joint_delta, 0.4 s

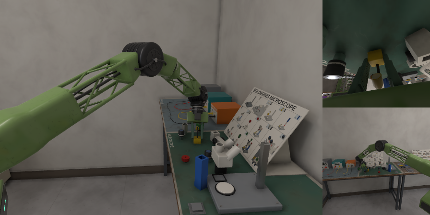R joints -17 66 58 -16 83 -28, 995 218 19, -32 -39 -87, 77 -63 0, 35. Torso joints 641. Base. Camera 307 -531 498, 51 81 -29, 84 -54 -2

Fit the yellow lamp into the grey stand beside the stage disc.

R502479511501505510487
